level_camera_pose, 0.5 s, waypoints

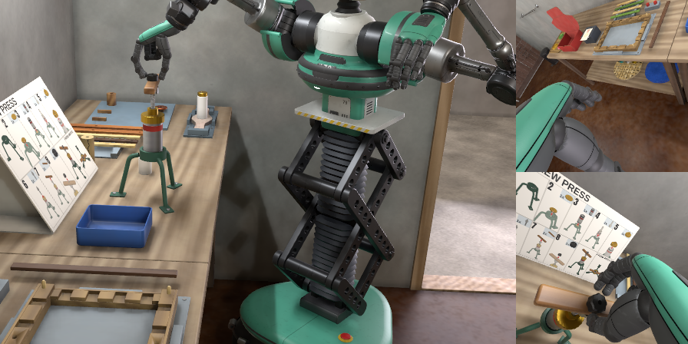R -241 344 1563, 0 100 0, -97 0 25, 33, tips 15 23 124, 24 71 125, 7 71 125, -10 40 66, -21 39 59. L 323 274 1326, 0 100 0, 65 0 76, 96, tips 15 12 123, 21 -106 124, 4 -106 125, -13 -107 122, -28 -104 102. Base. Camera 1472, 2 35 94, 100 -5 0
R440586641500600500403500525033t500500500i500500500m500500500r500500500l500500500 L581568581500600500565500576096t500500500i500500500m500500500r500500500l500500500 B500500500

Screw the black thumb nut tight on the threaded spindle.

R440586641500600499401500511033t499500500l499500500 L581569581500600500565500576096
